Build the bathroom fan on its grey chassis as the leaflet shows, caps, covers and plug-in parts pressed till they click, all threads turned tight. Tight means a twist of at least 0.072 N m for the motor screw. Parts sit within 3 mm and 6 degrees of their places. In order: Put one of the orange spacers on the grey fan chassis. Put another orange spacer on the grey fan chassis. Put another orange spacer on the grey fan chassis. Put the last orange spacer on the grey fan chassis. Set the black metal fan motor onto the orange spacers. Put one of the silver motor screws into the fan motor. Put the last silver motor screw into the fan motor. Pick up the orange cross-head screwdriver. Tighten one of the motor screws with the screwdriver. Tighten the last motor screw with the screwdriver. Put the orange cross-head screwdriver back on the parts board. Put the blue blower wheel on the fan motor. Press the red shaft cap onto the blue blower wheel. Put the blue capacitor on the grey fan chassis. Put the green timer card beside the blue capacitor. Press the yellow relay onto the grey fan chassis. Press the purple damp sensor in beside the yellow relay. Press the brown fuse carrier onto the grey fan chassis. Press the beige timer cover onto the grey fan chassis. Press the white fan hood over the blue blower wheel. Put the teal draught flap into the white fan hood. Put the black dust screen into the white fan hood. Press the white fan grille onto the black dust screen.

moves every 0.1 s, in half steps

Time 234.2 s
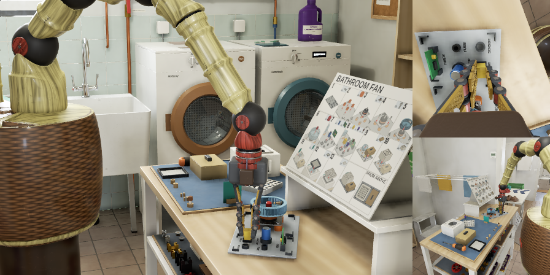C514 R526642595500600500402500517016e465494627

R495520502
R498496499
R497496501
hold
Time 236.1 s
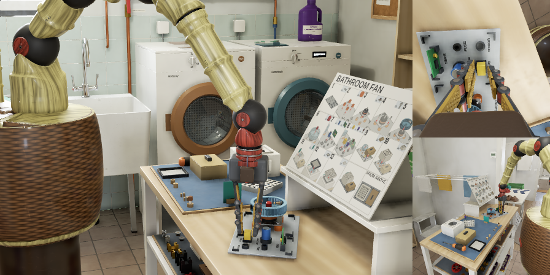C514 R526639595500600500402500517025e464491628

R491428518
R490430535500496500500
R486442553500492500500
R487456574500490500500
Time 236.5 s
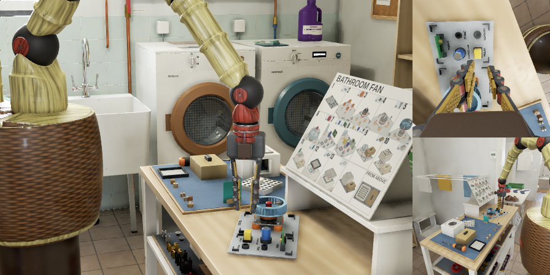C514 R525626602501600500401501515025e460480633

R487470589502488501500
R491486604502486501500
R497496609502486501500
R504504613502484501500
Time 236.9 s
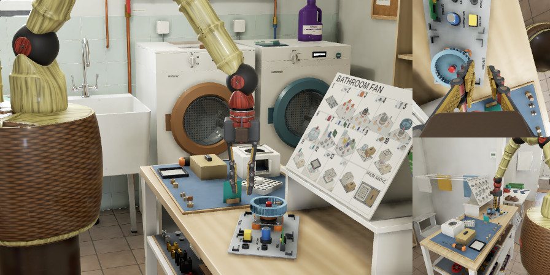C514 R524623622501600500400501505025e459474645

R510508611502484501500
R522508608500484500500
R530506605500486500500
R542506602503486499500
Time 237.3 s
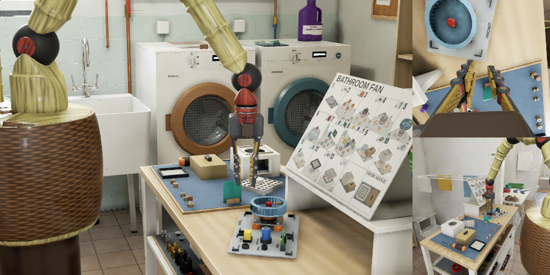C514 R528625645500600499400500494025e462475657

R552506595503484499500
R559506590503484499500
R569506584501484498500
R577506576501486498500
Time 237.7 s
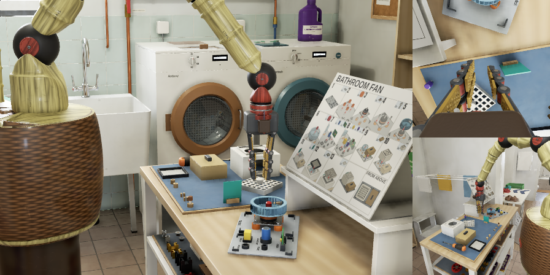C514 R541627664500600499401500483025e469481667

R581506572503486499500
R589506564503484499500
R592508557501484498500
R590514549501486498500
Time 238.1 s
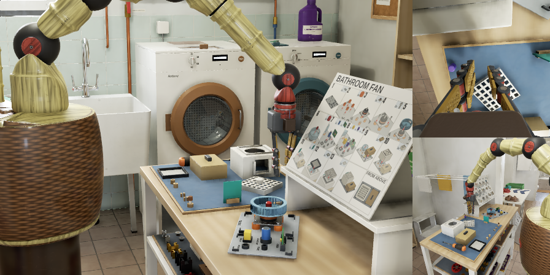C514 R560629677499600500404499472025e478494675

R582516541501488498500
R561520526501492498500
R535520514502496496500
R514512504
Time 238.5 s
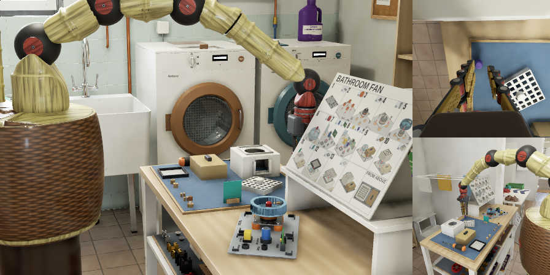C514 R574634684499600500406499466025e485509678

hold
R496494498499500497500
hold
hold
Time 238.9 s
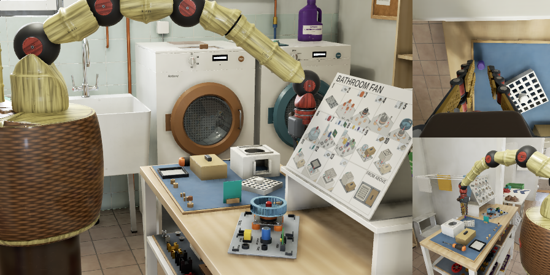C514 R575635684500600500406500466025e485509678

R498506499
R499516497
R497522496
R498520499500500500482
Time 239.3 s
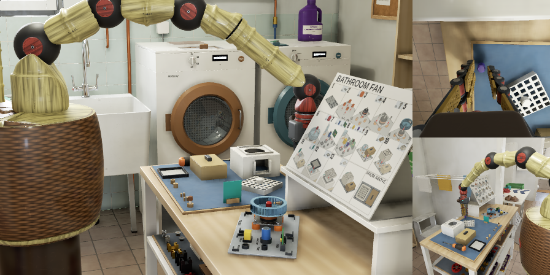C514 R575638683500600500406500466025e486512678

R497518501
R496514500
R496508500
hold
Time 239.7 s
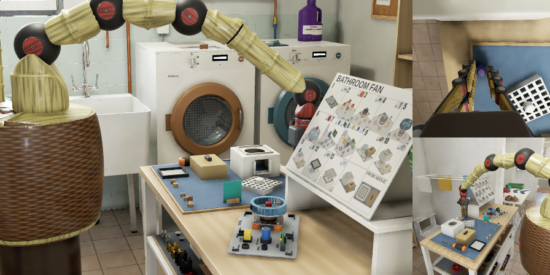C514 R575642683500600500406500466017e486515678

hold
hold
hold
hold
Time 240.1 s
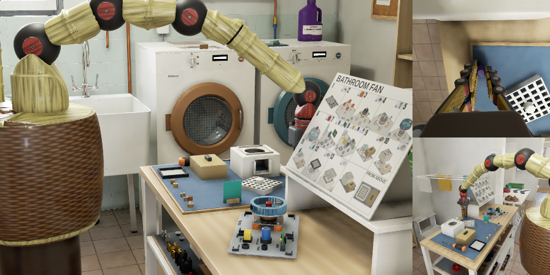C514 R575642683500600500406500466015e486515678

hold
hold
R496494500
hold
hold
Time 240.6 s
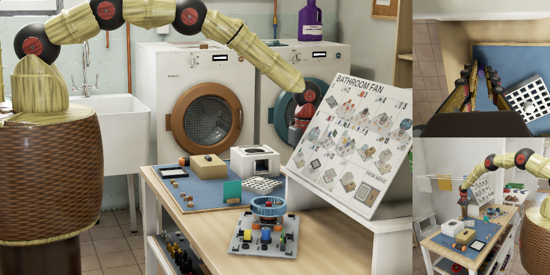C514 R575642683500600500406500466014e486515678

hold
R494480499
R487462498
R475446492
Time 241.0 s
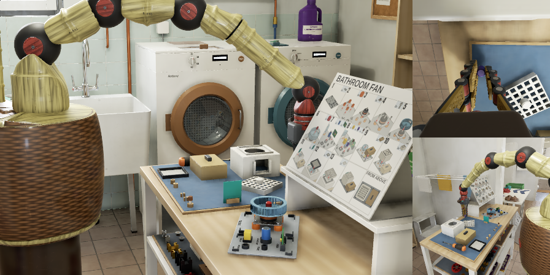C514 R574638683500600500406500466014e485512678

R454446485500502500500
R431454474500506500500
R415466464500508500500
R407478454501508503500
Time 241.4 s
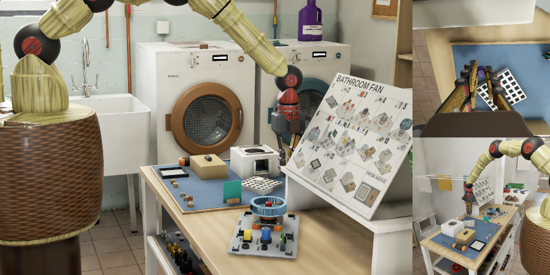C514 R559630677502600500405502470014e478495675

R403488448501508503500
R406494442499510502500
R408496437499510502500
R414496430499508502500
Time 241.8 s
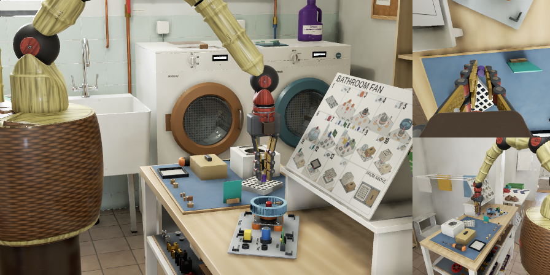C514 R540629665501600501403501476014e470483669

R419496424499508502500
R426496418499508502500
R435498412499508502500
R445498405499510502500
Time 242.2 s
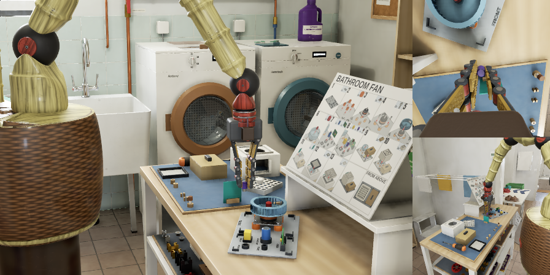C514 R526629647501600501402501482014e463476659

R452498400499510502500
R463496396497508501500
R472496396497508501500
R483496395497510501500
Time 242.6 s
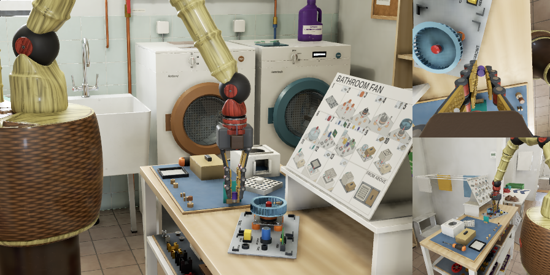C514 R519629626500600501401500489014e459475647

R491496392498510499500
R499498389498508499500
R506498390498508499500
R513502393499508502500
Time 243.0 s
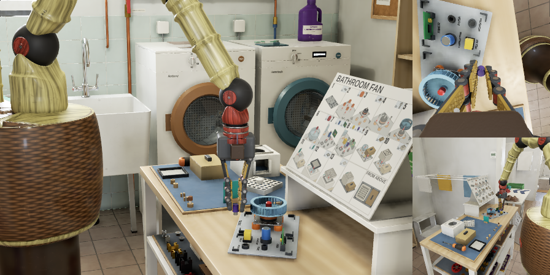C514 R519629603500600501400500495014e458479634

R518506396498508499500
R519520409498508499500
R516530428498506499500
R509536458
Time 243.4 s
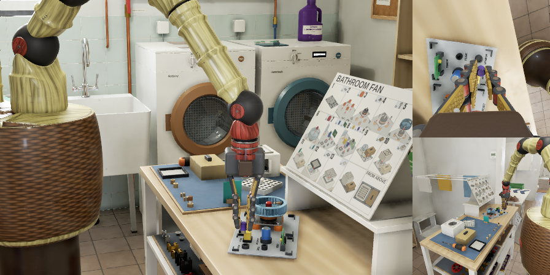C514 R523635585499600501400499500014e461489623

R504532482
R499518497
R497504501
hold
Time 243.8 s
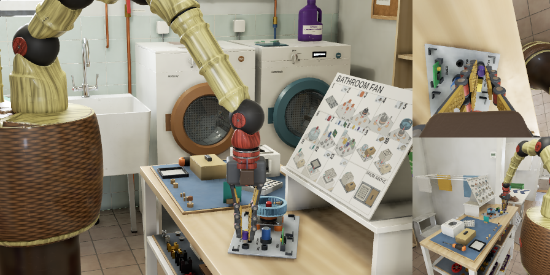C514 R524639584500600500400500500014e462493622

hold
hold
hold
hold
R499496502
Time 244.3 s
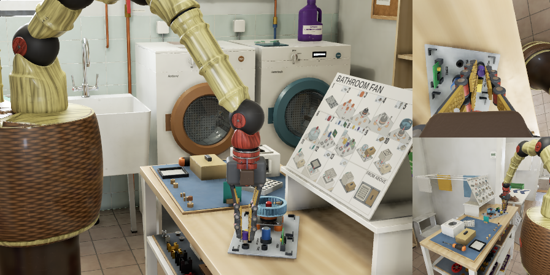C514 R524639584500600500400500500014e462493621

hold
hold
hold
R496498498
hold
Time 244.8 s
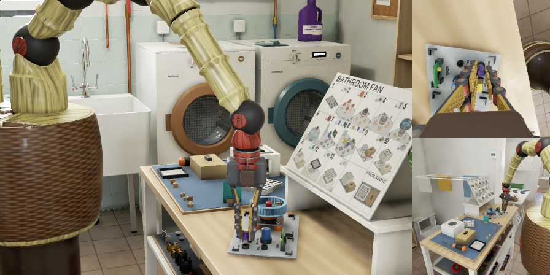C514 R524639584500600500400500500014e462493621

R497500501
R497500501
R497502501
hold
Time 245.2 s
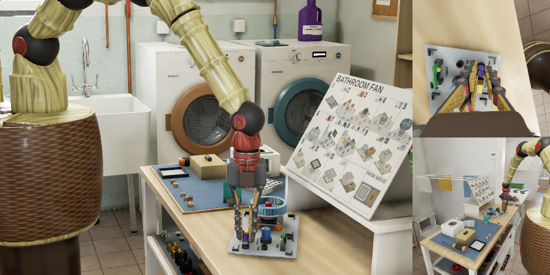C514 R524640584500600500400500500014e462494621

R497502501
R497502501
R497504501
R497504501
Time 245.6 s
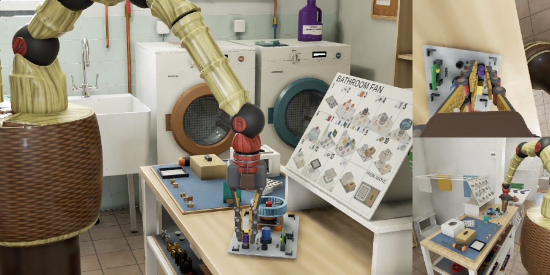C514 R524641584500600500400500500014e463495621

R497506501
R497504501
R497502501
R497496501
hold
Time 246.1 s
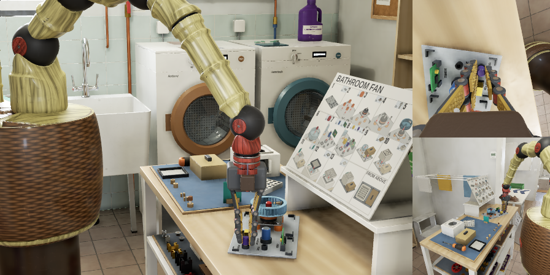C514 R524642584500600500400500500014e463496621

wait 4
R497498501
R497502501
R496506500
R496510500
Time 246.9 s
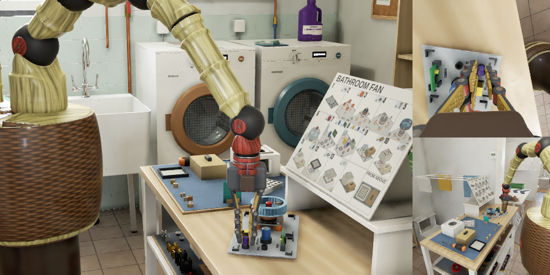C514 R524642584500600500400500500014e463496621

R495516502
R495520502
R495524502
R494528504
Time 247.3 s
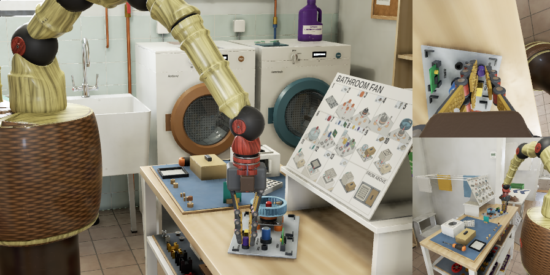C514 R524642584500600500400500500014e464497621

R500498500
R497498501
hold
R497498501
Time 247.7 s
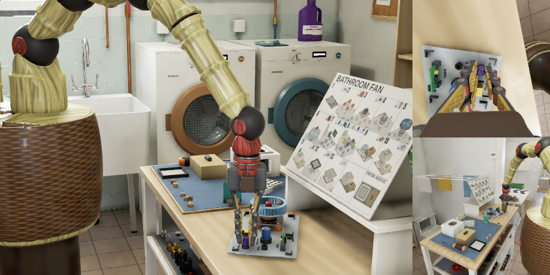C514 R524642584500600500400500500014e463496621

hold
hold
R497496501498500499510
hold
hold
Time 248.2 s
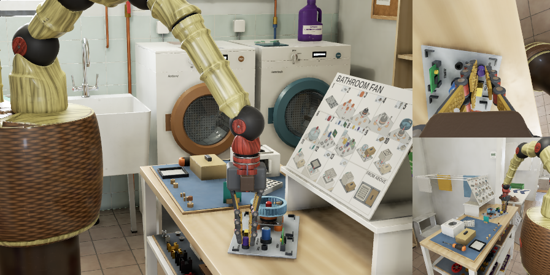C514 R524642584500600500400500500014e463496621

hold
hold
hold
hold
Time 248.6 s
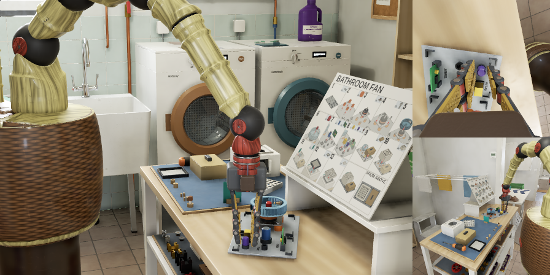C514 R524642584500600500400500500024e463496621

hold
hold
hold
R496496500
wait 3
R497478501
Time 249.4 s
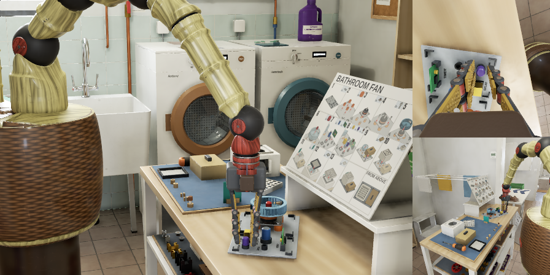C514 R524642584500600500400500500024e463496621

R496462505
R489452519
R477456540502498501500
R463464564502496501500
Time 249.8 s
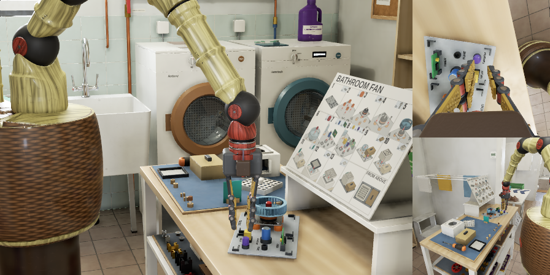C514 R521634589500600500400500499024e460488624

R454474584500494500500
R448486597500492500500
R448490600502492501500
R448496597502494501500
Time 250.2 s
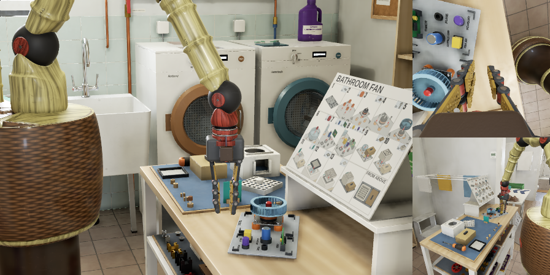C514 R511631609501600500400500494024e456477634

R448498597502494501500
R447498599502492501500
R447498599502492501500
R445498598502492501500
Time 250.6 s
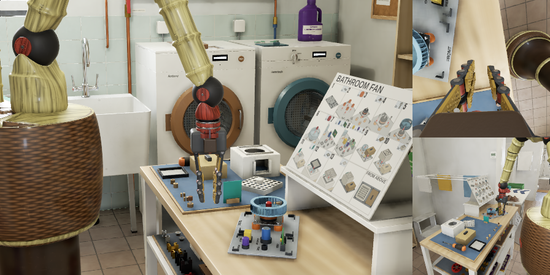C514 R501632630500600500401500488024e453471645

R446500596502492501500
R449500593502492501500
R453504586502494501500
R465506565
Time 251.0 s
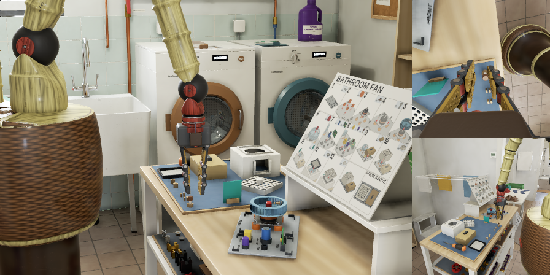C514 R491633649500600499401500483024e450467656

R475508543502498501500
R489504519
hold
hold
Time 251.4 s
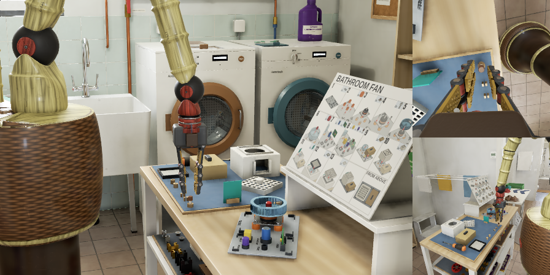C514 R489634652500600500401500483024e450468659

hold
R497510505
R496524509500500500476
R494532508
